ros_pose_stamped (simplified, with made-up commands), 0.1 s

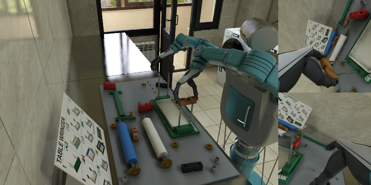R 446 -372 181, 17 22 -96, 97 -20 12, 96, tips 15 -21 118, 21 115 119, 5 115 120. L 476 34 209, -1 50 -86, -100 0 1, 78, tips 16 -3 125, 21 -96 126, 4 -96 125. Base. Camera 885 757 713, -21 -84 -50, -97 25 -2
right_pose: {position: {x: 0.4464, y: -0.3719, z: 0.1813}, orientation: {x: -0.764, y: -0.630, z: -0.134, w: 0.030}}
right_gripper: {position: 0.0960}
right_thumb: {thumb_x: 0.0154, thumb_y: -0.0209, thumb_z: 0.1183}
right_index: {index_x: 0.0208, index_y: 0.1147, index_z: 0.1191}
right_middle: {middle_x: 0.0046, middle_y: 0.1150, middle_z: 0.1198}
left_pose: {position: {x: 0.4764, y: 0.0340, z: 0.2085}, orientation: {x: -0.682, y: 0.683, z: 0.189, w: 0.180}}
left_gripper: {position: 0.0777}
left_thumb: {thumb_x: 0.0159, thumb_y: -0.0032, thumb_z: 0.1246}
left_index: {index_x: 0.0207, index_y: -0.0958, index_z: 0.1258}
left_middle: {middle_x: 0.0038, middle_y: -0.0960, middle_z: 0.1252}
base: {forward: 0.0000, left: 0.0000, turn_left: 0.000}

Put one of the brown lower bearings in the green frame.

right_pose: {position: {x: 0.4463, y: -0.3719, z: 0.1813}, orientation: {x: -0.764, y: -0.630, z: -0.134, w: 0.031}}
right_thumb: {thumb_x: 0.0156, thumb_y: -0.0210, thumb_z: 0.1183}
right_index: {index_x: 0.0208, index_y: 0.1149, index_z: 0.1189}
right_middle: {middle_x: 0.0046, middle_y: 0.1149, middle_z: 0.1198}
left_pose: {position: {x: 0.4764, y: 0.0340, z: 0.1965}, orientation: {x: -0.683, y: 0.682, z: 0.190, w: 0.180}}
left_gripper: {position: 0.0629}
left_thumb: {thumb_x: 0.0168, thumb_y: -0.0383, thumb_z: 0.1205}
left_index: {index_x: 0.0201, index_y: -0.0726, index_z: 0.1264}
left_middle: {middle_x: 0.0034, middle_y: -0.0834, middle_z: 0.1252}
